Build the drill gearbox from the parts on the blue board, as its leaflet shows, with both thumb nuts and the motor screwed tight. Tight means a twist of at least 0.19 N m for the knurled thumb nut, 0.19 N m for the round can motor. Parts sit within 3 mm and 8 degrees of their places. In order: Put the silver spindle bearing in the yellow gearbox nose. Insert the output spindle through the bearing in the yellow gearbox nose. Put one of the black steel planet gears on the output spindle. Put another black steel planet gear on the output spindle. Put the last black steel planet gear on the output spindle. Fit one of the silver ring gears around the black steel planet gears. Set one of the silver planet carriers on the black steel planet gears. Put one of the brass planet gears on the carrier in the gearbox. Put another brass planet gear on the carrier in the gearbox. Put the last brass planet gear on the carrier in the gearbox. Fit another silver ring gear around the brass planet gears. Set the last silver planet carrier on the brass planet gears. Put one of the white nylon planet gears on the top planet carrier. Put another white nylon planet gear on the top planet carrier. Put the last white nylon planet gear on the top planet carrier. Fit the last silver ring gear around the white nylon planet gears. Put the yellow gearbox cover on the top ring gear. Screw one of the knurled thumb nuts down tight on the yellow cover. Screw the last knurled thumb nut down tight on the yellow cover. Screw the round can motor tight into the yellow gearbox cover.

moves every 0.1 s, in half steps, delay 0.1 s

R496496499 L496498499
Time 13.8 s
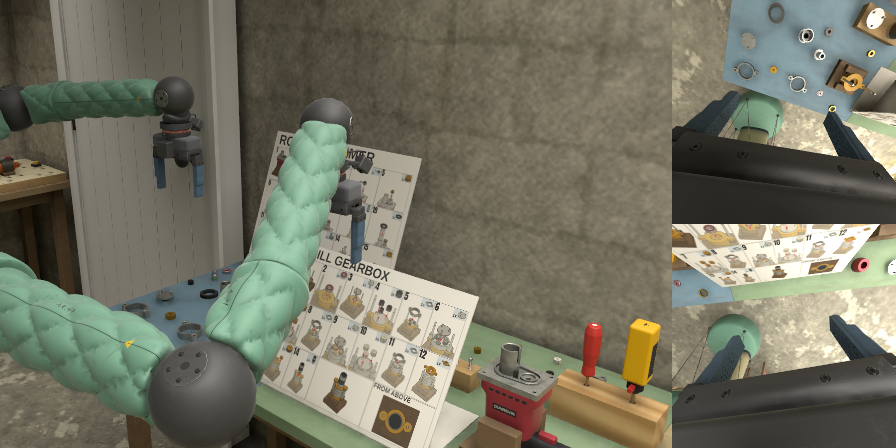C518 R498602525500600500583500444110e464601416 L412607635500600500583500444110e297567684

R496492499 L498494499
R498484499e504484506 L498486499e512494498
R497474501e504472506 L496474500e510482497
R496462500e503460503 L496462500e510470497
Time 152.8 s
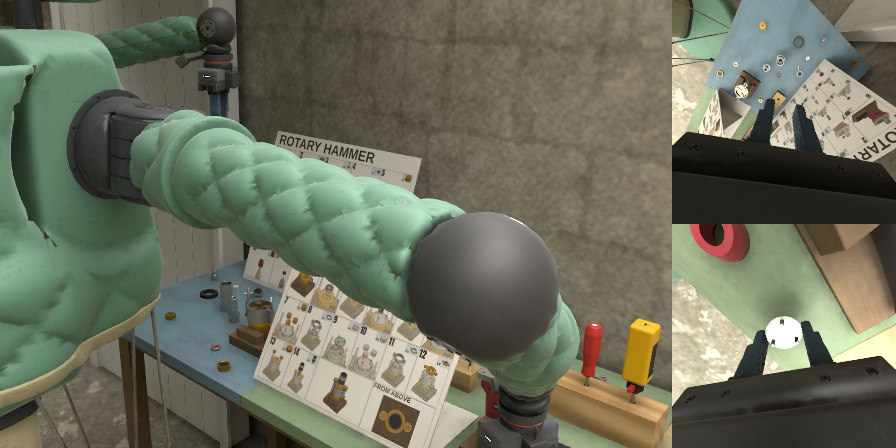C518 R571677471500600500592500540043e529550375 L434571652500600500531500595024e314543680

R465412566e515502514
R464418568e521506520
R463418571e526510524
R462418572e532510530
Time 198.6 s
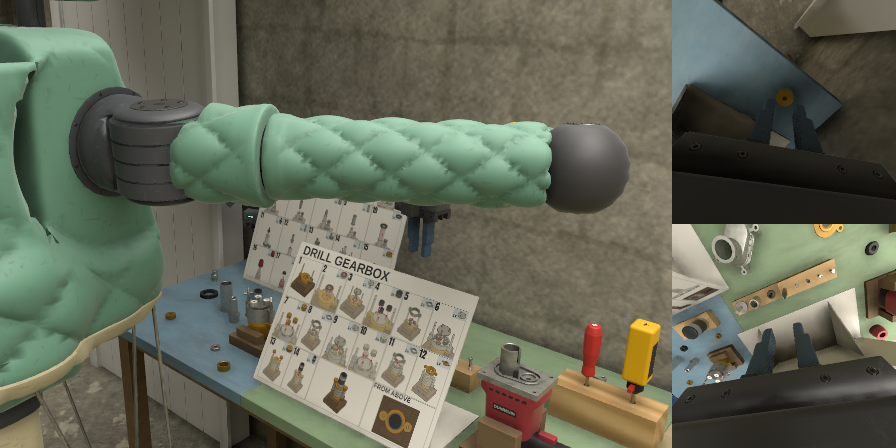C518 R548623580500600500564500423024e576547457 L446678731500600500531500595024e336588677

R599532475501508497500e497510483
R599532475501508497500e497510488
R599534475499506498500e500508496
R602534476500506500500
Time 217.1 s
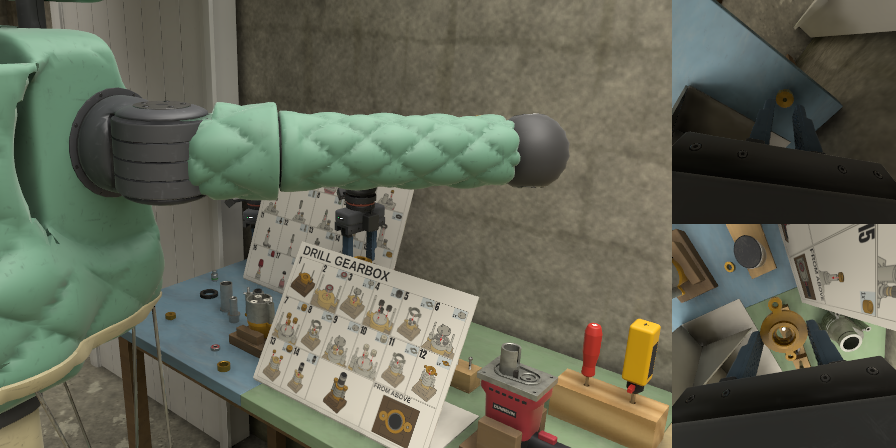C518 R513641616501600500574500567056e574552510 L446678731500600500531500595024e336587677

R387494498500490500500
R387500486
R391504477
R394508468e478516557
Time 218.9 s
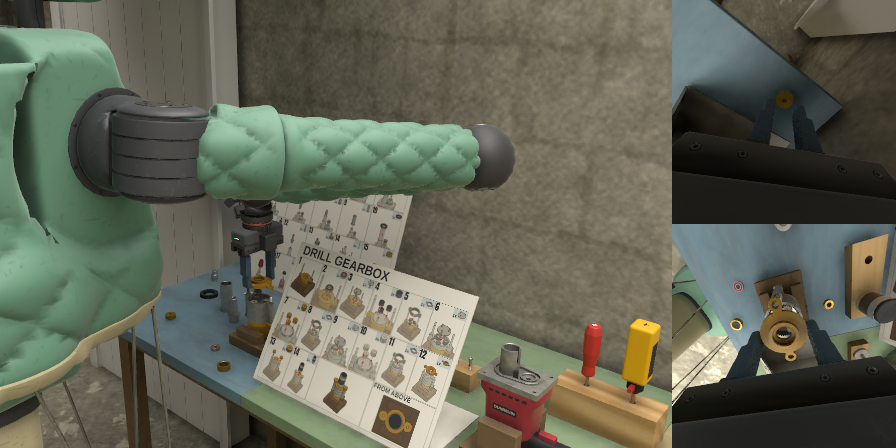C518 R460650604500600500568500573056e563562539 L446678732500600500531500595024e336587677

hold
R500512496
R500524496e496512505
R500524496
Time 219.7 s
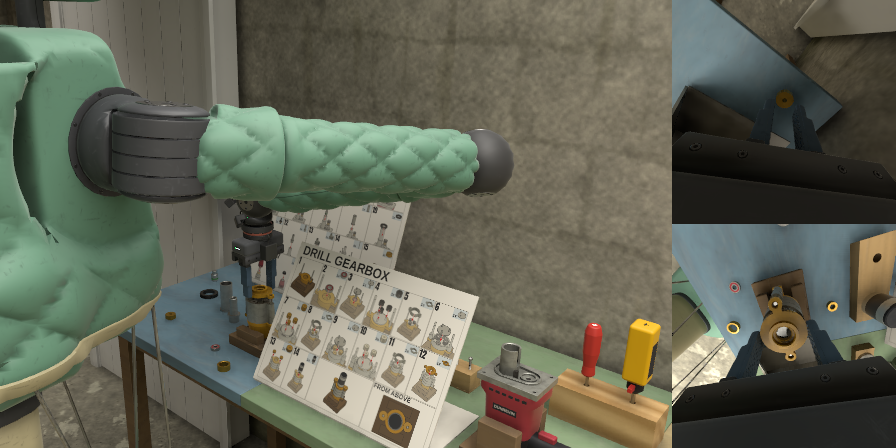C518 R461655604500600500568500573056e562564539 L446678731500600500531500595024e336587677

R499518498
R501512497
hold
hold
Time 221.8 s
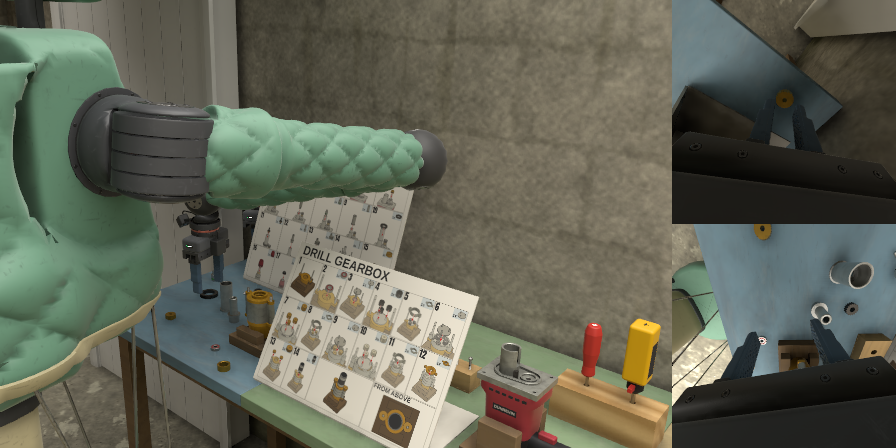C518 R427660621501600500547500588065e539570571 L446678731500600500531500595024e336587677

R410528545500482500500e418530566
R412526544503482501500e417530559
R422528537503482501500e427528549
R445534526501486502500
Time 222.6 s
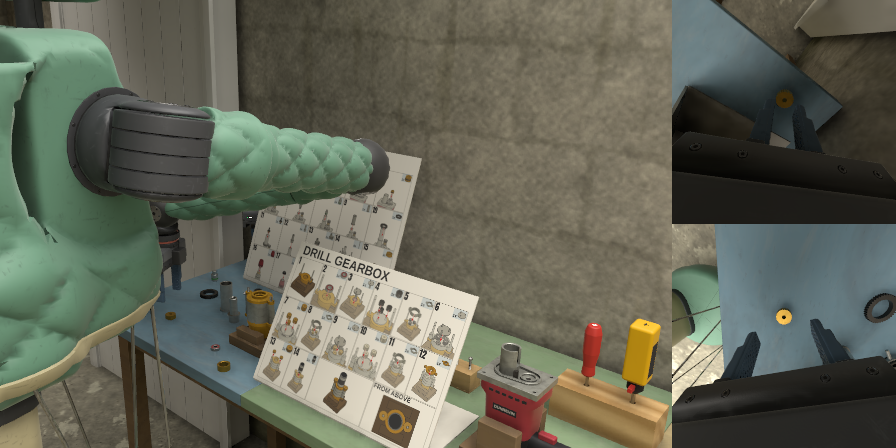C518 R402671634500600500529500596065e514579590 L446678731500600500531500595024e336587677

hold
R499516498500500500475
R499538498
R501552497
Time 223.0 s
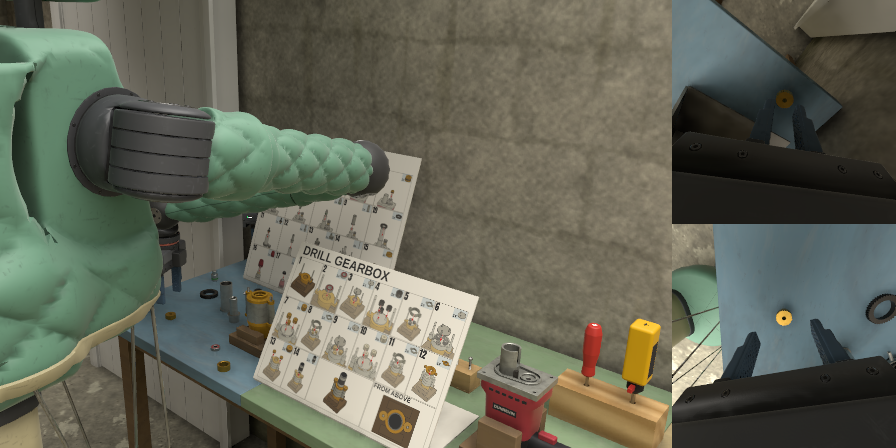C518 R402674634500600500529500596058e514580590 L446678732500600500531500595024e336587677

R501554497
R501544497
R501530497
R501512497
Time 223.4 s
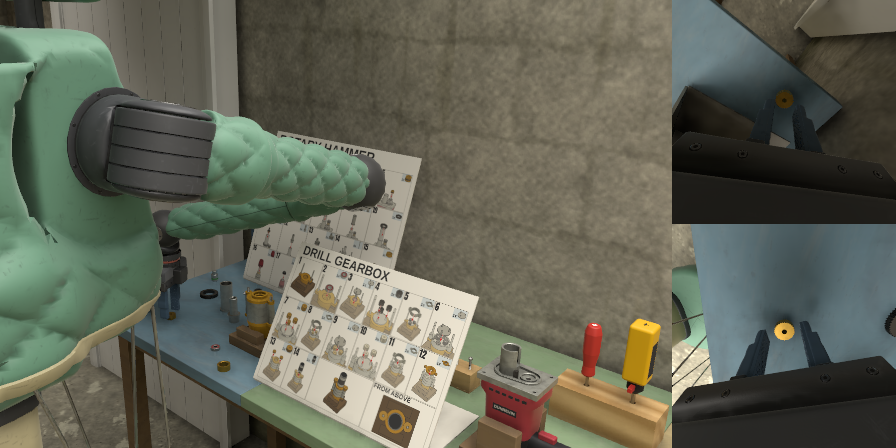C518 R402684634500600500529500596040e512587589 L446678732500600500531500595024e336587677

Re493500504
hold
hold
R501498497500500500460
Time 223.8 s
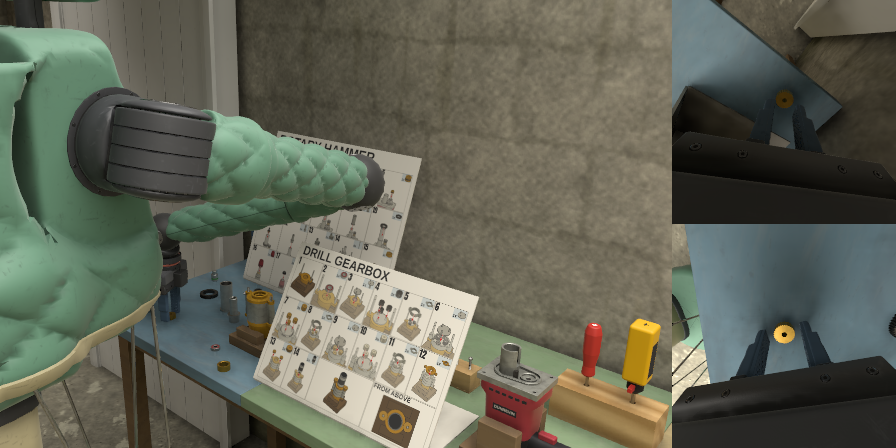C518 R402685634500600500529500596040e512587589 L446678732500600500531500595024e336587677

hold
hold
R499496498
hold
hold
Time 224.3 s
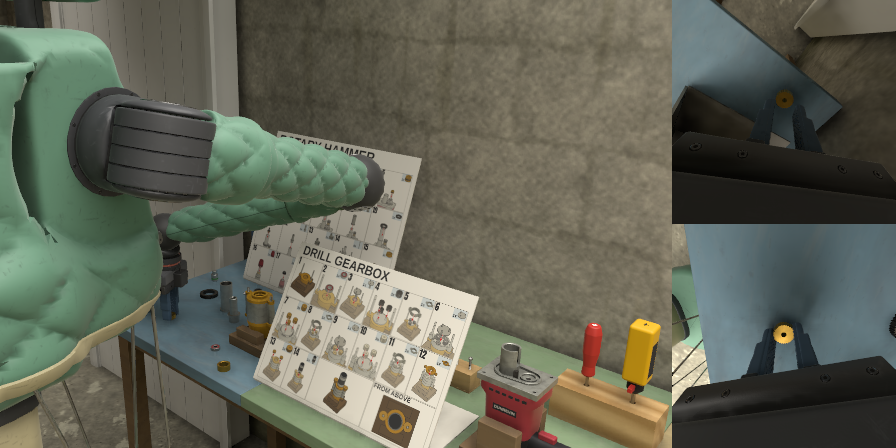C518 R402685634500600500529500596023e512587589 L446678732500600500531500595024e336587677

R501492497500498500500
R502474496500494500500
R510452494500488500500
R530436484500478500500
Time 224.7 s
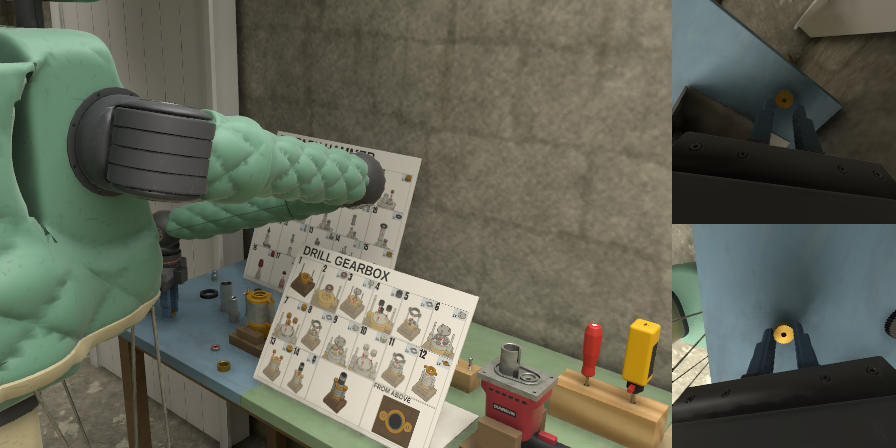C518 R403682634500600500526500596023e512586589 L446678732500600500531500595024e336587677

R552432474500468500500
R568436466500462500500
R575446462500460500500e565438465
R578450463500462500500e564444459
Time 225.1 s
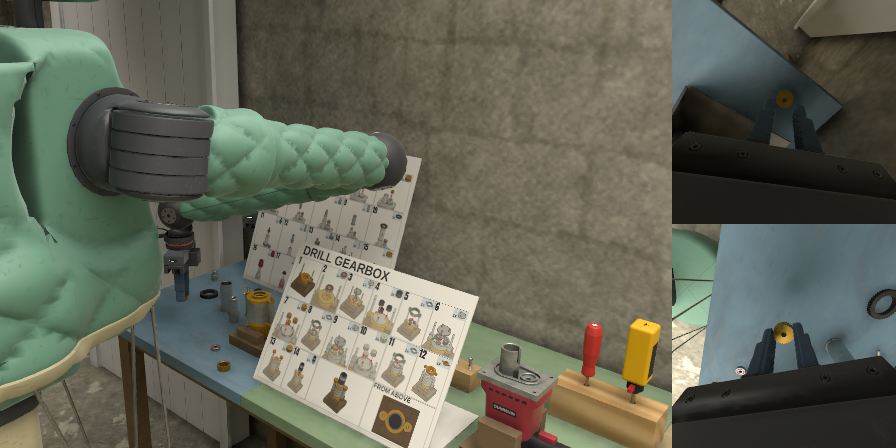C518 R414670628500600501503499600023e522575585 L446678731500600500531500595024e336587677

R578450463499462498500e565446454
R579450460499460498500e563446450
R579450460500460500500
R577450461500462500500
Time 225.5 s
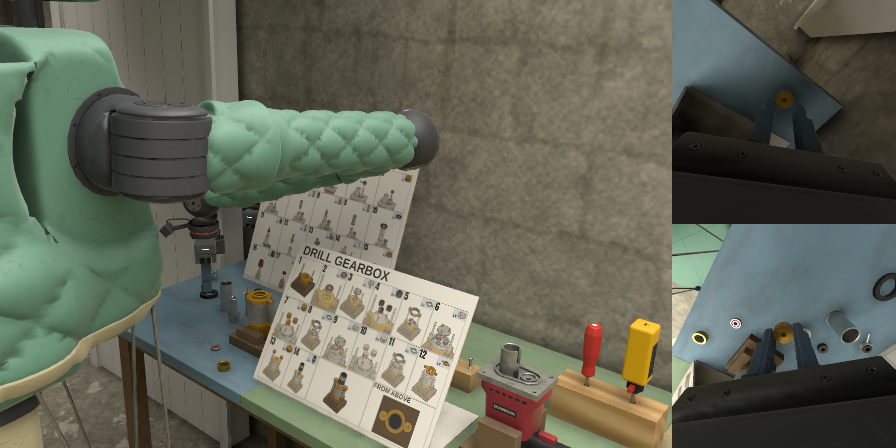C518 R430660621500600501475499597023e536562576 L446678732500600500531500595024e336587677

R580448462500462500500
R580450462499462498500
R575456462499464498500e551452434 Le520508498
R560476468500468500500e536468448
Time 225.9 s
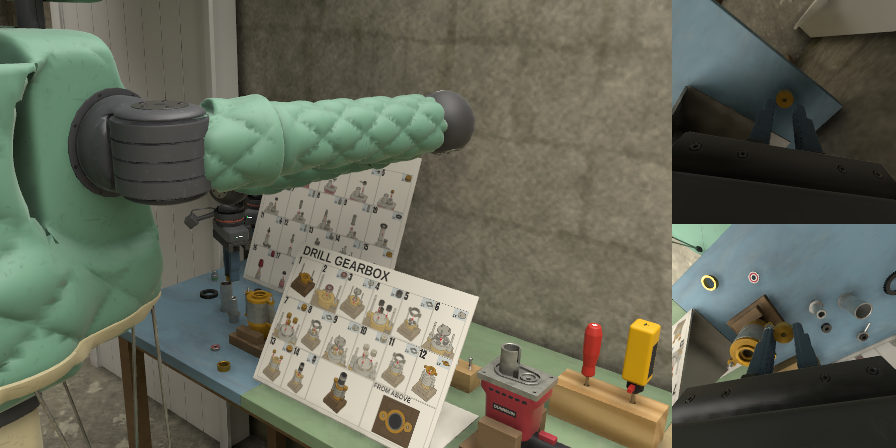C518 R446650613500600501450499587023e549551562 L446678731500600500531500595024e336587677

R545498478500476500500
R523506488497486499500
R509502495
R501498497500500500500
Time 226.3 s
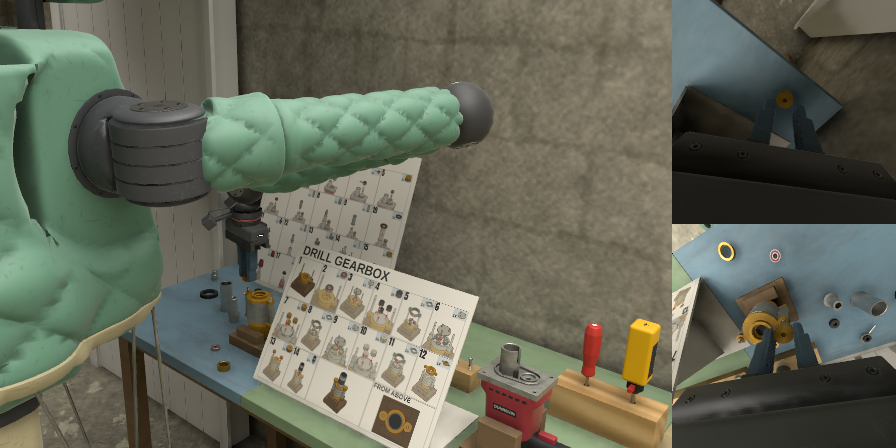C518 R454649610500600500438500578023e555546553 L446678732500600500531500595024e335587677

hold
R501500497
R501508497
R501518497
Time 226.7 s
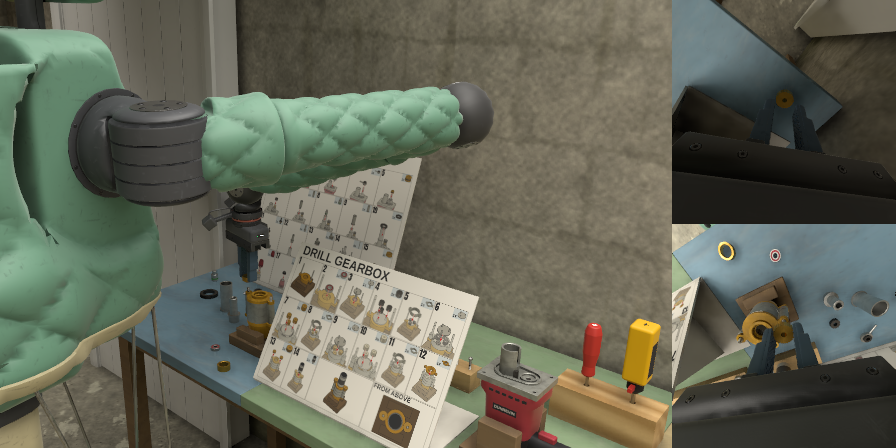C518 R454650610500600500438500579023e555546553 L446678731500600500531500595024e336587677

R501518497
R501514497
R499510498
R499510498
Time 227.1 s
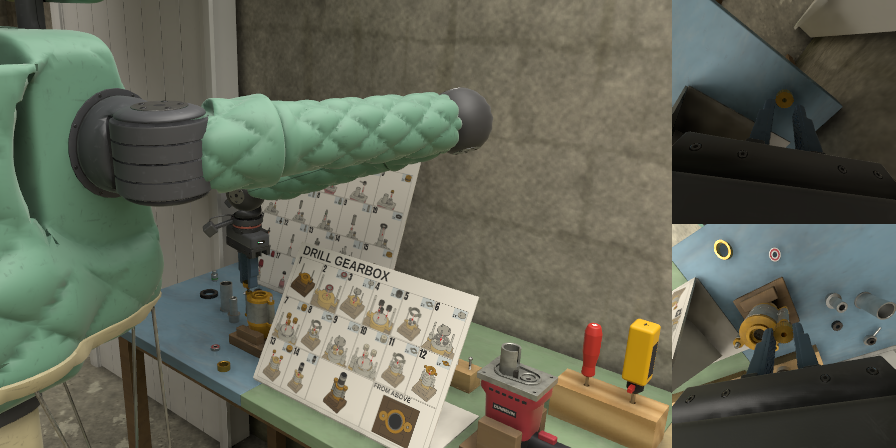C518 R454654610500600500438500579023e555548554 L446678732500600500531500595024e336587677

R501506497
hold
hold
R501500497500546500500
R501500497500592500500
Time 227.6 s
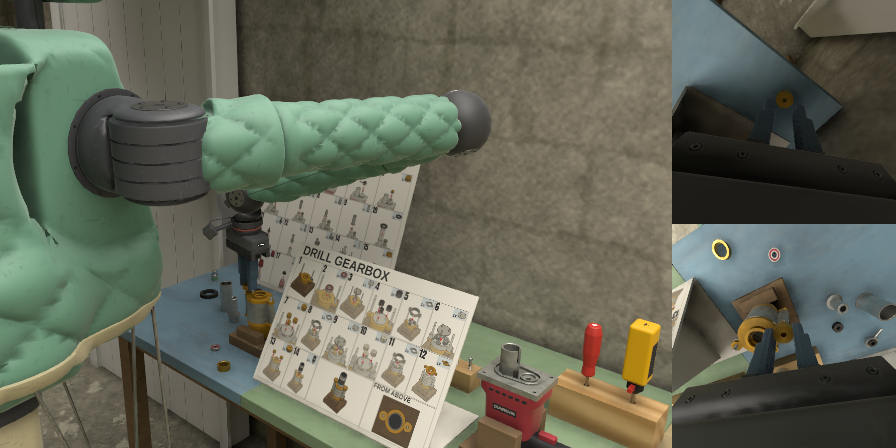C518 R454655610500600500438500579023e555550554 L446678731500600500531500595024e336587677

R501500497502614499500e508544486
R501500497502608499500
R501500497500570500500e500526496
R499500498500528500500
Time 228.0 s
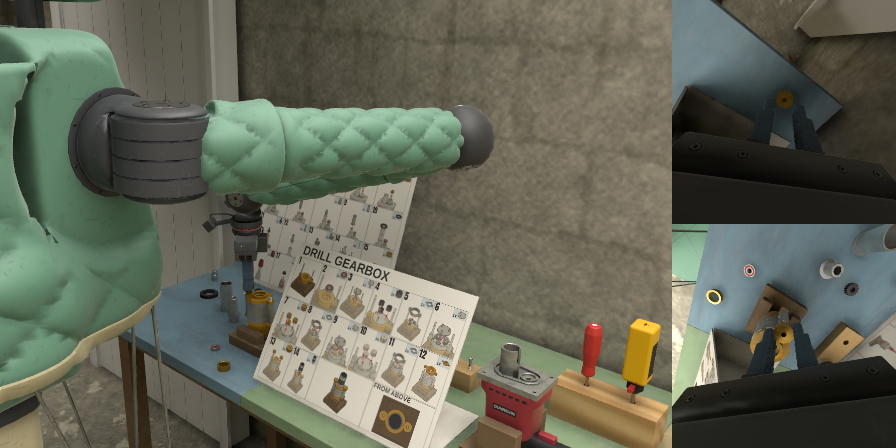C518 R454655610500600500504500600023e556557551 L446678732500600500531500595024e336587677

hold
hold
R501500497501500502510
R501500497500500500504
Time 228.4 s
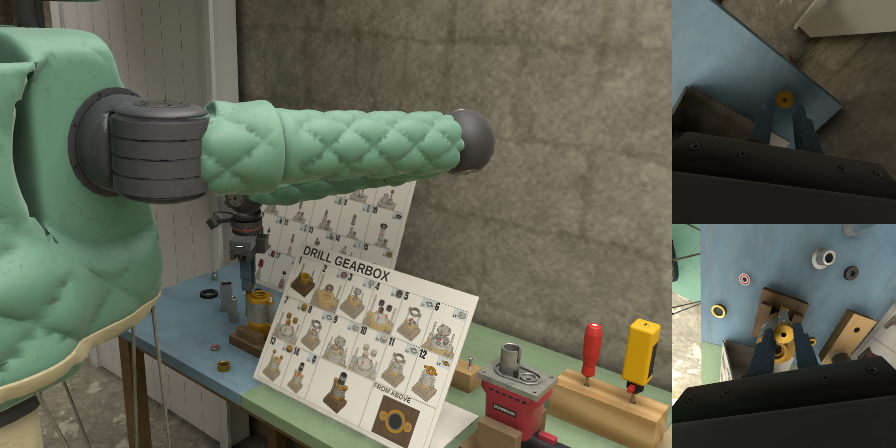C518 R454655610501600500516500599023e556557551 L446678731500600500531500595024e336587677

R497500499500498500500
R486498504500494500500
R477500504500490500500
R481500495
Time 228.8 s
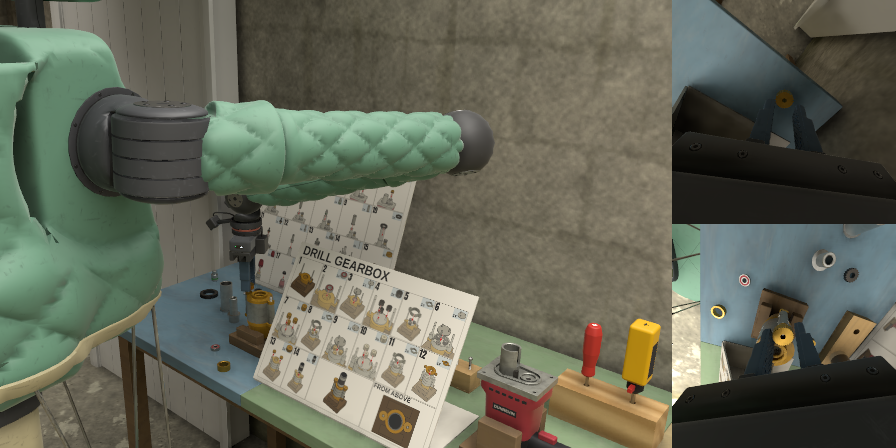C518 R453655610500600500515500599028e556558552 L446678732500600500531500595024e336587677

R495500487
R523498484
R545496489
R539498495
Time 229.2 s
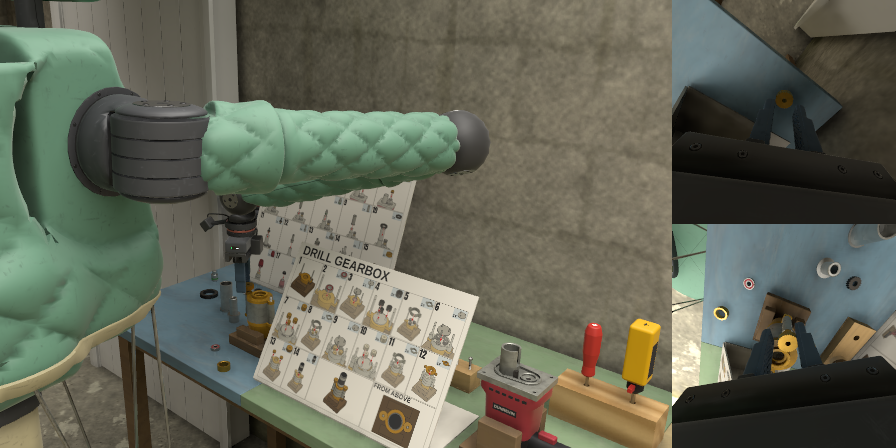C518 R452656609500600500512500599029e556558552 L446678732500600500531500595024e336587677

R515496505
R478496511e485504525
R454498509e475508540
R461498498e481506530
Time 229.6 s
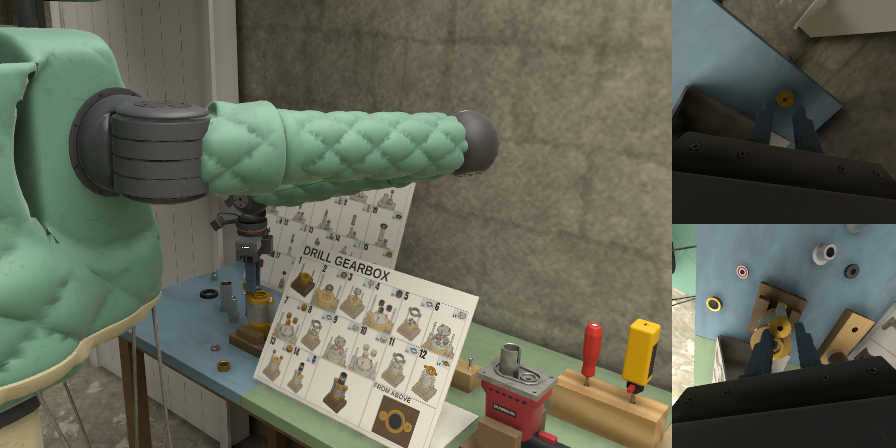C518 R455655610500600500512500599028e557558550 L446678731500600500531500595024e336587677

R486498488
R523498484
R546498487
R542498496
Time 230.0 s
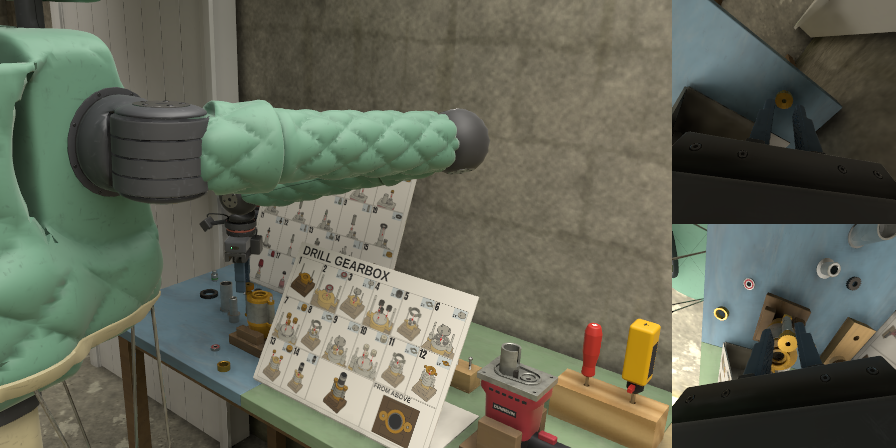C518 R452655609501600500512500599028e555558552 L446678732500600500531500595024e336587677

R515496505500500500500
R478496511
R454498509
R461498498
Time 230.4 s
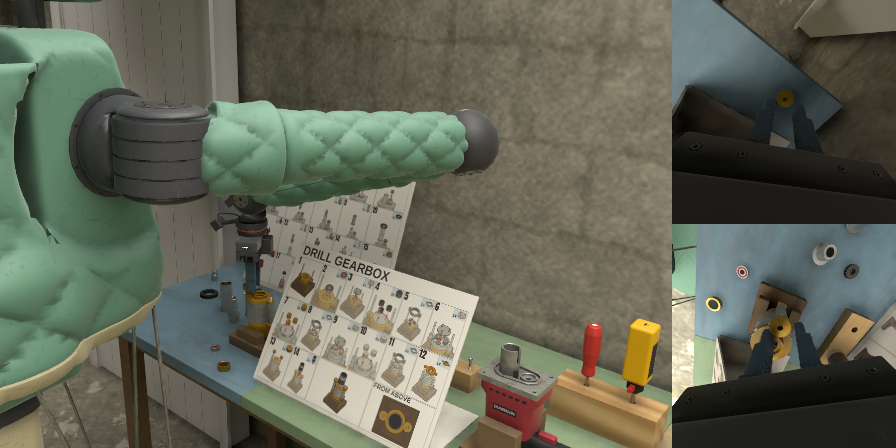C518 R455655610500600500512500599028e557557550 L446678731500600500531500595024e336587677

R486498488
R523498484
R546498487e523490465
R540498497
